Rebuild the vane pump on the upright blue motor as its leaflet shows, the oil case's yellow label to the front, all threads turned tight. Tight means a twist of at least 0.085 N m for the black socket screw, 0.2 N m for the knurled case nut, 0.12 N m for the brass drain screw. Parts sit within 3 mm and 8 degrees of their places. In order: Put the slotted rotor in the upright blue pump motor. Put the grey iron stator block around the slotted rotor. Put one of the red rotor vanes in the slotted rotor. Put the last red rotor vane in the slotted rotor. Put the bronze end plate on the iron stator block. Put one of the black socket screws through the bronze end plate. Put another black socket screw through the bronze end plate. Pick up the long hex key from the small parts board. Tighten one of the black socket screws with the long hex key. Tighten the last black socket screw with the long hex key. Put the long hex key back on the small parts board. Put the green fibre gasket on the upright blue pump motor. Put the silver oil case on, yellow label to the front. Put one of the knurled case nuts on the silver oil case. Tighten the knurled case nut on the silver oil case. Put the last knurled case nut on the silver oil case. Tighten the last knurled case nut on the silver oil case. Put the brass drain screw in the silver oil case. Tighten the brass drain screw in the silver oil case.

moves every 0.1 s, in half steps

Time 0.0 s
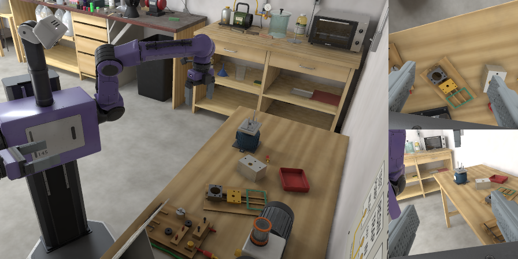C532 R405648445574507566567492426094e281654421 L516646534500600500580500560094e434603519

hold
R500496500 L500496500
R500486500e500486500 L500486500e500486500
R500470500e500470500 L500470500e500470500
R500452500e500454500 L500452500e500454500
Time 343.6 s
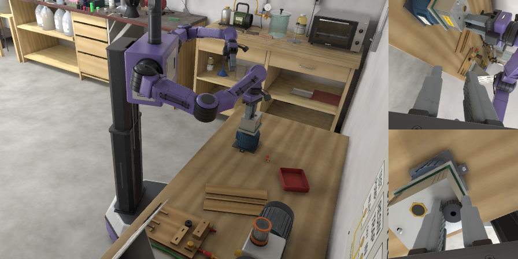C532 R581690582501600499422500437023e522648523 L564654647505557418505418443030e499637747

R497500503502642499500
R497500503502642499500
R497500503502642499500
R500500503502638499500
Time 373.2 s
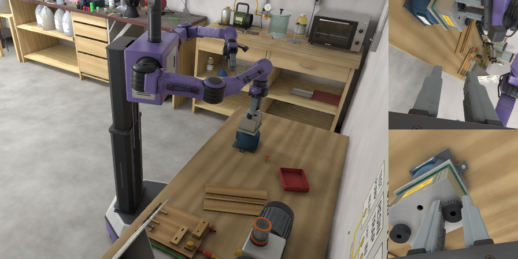C532 R590688600500600499573500568025e530638543 L564654647505557418505418443030e499636747

hold
hold
hold
R500504503501532502500
R500504503501566502500
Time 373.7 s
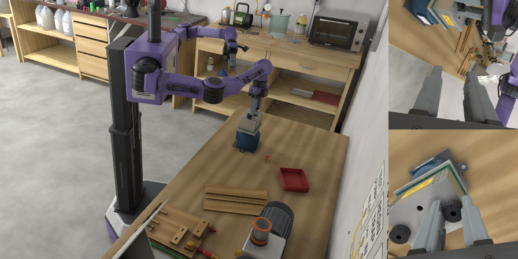C532 R590689600500600499573500568024e530638543 L563654647505557418505418443030e499636747

R500504503503604500500
R500504503502626499500e500530506
R500504503502640499500
R500504503500646500500
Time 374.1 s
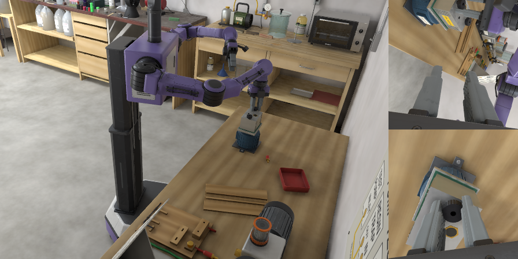C532 R590689601500600499600500503024e530641543 L564654647505557418505418443030e499636747

R500504503502646499500
R500504503502646499500
R500504503500646500500e495532509
R498504504500646500500
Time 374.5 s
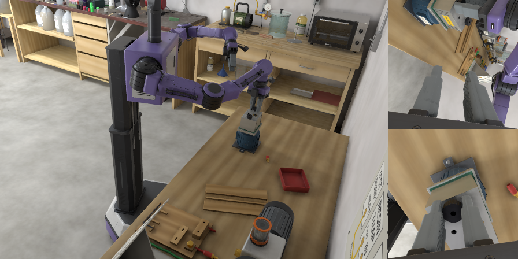C532 R590689601500600500575500434024e529645545 L563654647505557418505418443030e499636747

R498504504500646500500
R498504504500646500500
R498504504500646500500
R498504504500646500500e494534518
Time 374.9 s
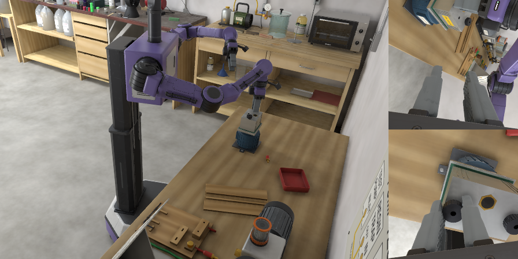C532 R590689600500600500486500401024e529650547 L564654647505557418505418443030e499636747

R498504504500646500500
R498504504500646500500
R500504506500646500500
R500504506500646500500
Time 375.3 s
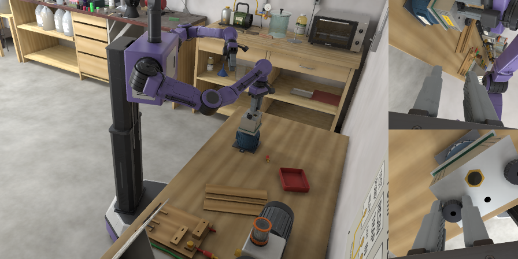C532 R590689600500600500415500447024e528655549 L563654647505557418505418443030e499636747

R500504506500646500500e495512509
R500504506502646499500e497508503
R500504506502646499500e499502498
R500504506500644500500e498504501
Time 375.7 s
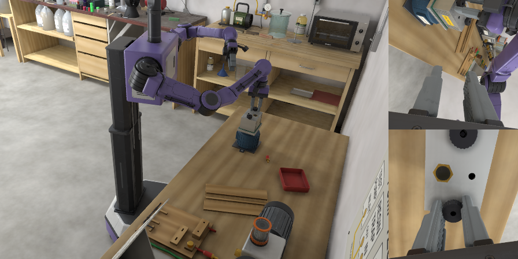C532 R590689600500600500405500530024e527656550 L563654647505557418505418443030e499636747

R500504506500630500500
R500504506500608500500
R500504506500570500500
R501504504502534499510
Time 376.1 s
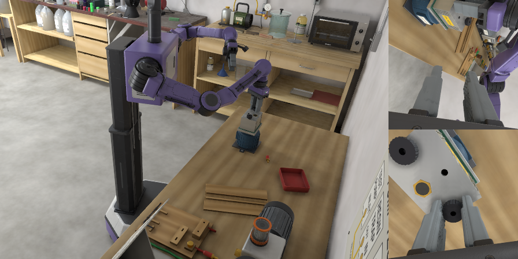C532 R590689600500600499444500583024e527657552 L563654647505557418505418443030e499636747

hold
hold
hold
R499500498500496500500
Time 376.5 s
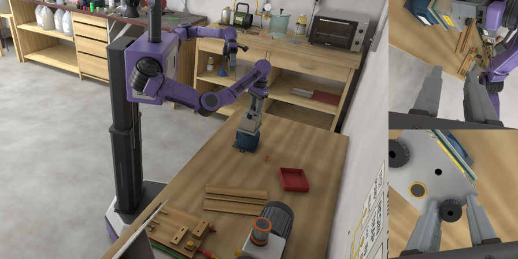C532 R591690601500600500448500585034e527658552 L564654647505557418505418443030e498636747

R499500498500470500500
R499500498500438500500
R500500500500400500500
R500500500500378500500
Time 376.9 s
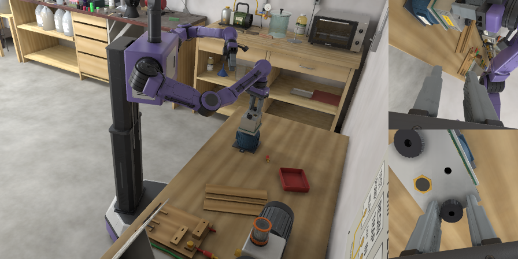C532 R590690601500600500425500566034e527657550 L564654647505557418505418443030e499636747

R500498500500364500500
R499498498500360500500
R500498500500358500500
R500500500500360500500
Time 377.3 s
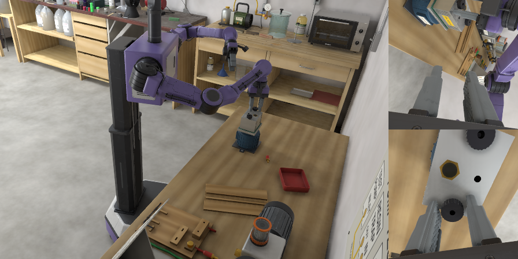C532 R590689601500600500401500489034e528652547 L563654647505557418505418443030e499636747

R500500500500360500500
R500500500500360500500
R500500500500358500500
R500500500500358500500
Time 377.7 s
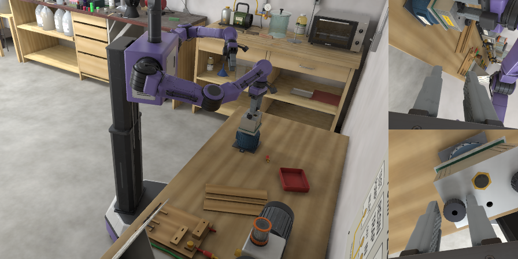C532 R590690601500600500443500418034e529647545 L564654647505557418505418443030e499636747

R500498500501360502500
R500498500501360502500
R499500498501360502500e501478492
R500500497502360499500
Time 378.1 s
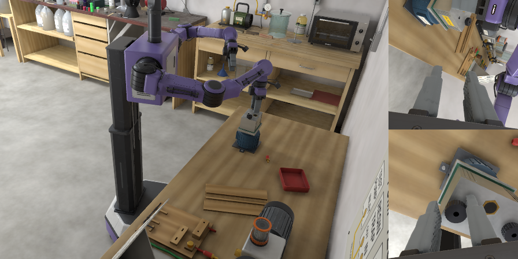C532 R590690601499600500524500403034e530642544 L564654647505557418505418443030e499636747

R500500497502360499500
R500498500500358500500
R500500500500358500500e502480499
R498498501500358500500
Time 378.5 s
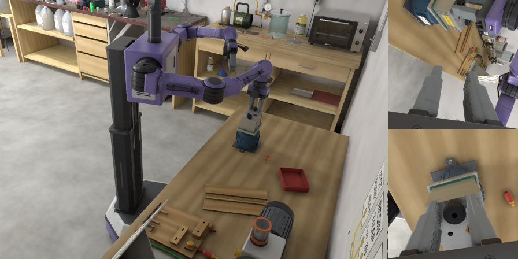C532 R590690601500600500589500454034e530638543 L564654647505557418505418443030e499636747

R500500500501360502500
R500500500500360500500
R500500500500360500500
R500498500500358500500e502484499
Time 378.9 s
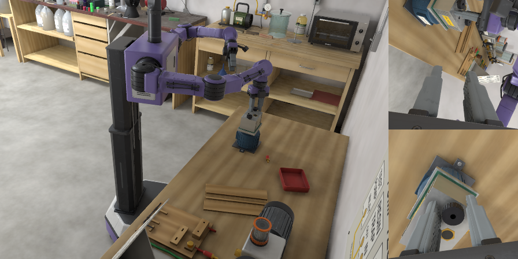C532 R590690601500600500593500536034e530634543 L564654647505557418505418443030e499636747

R500498500500358500500
R500500500501362502500
R500500500501376502500
R500500500500396500500
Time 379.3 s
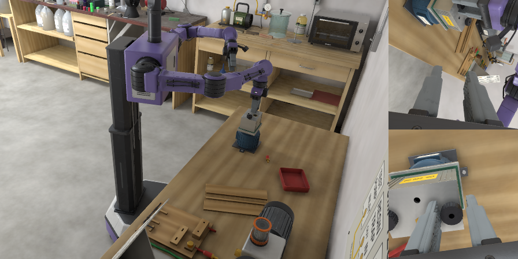C532 R590690601500600500537500593034e530631543 L564654647505557418505418443030e499636747

R500500500500434500500
R499500498500468500500
hold
hold
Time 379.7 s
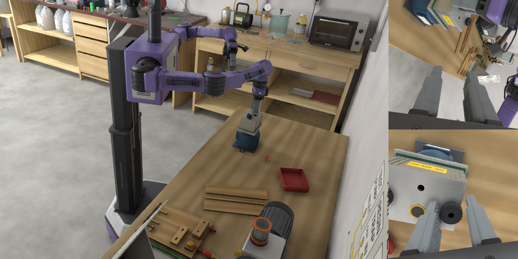C532 R590690601500600500508500600034e530630543 L564654647505557418505418443030e499636747

R500500500
R500500500500500500483
hold
hold
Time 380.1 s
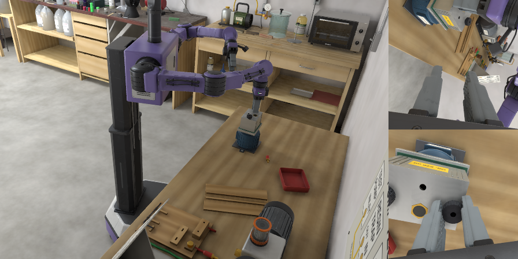C532 R590690600500600500508500600024e530630543 L563654647505557418505418443030e499636747

hold
R498500504500506500500
R498500504500530500491
R498500504500562500500
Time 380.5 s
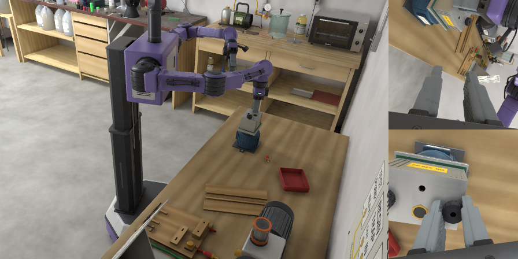C532 R590690600500600500518500598024e530630543 L564654647505557418505418443030e499636747

R498500504500598500500e502518499
R498500504500622500500
R498500504500634500500
R500500506500638500500
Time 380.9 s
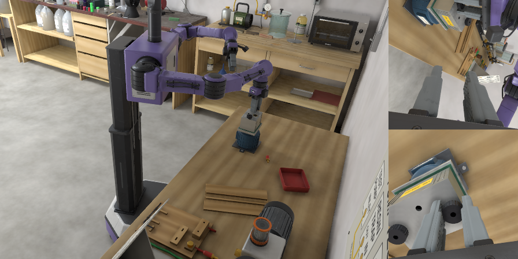C532 R590690600500600500570500571024e530633542 L564654647505557418505418443030e499635747

R500500506500640500500
R500500506500640500500
R500500506500642500500e497524500
R500500506500640500500
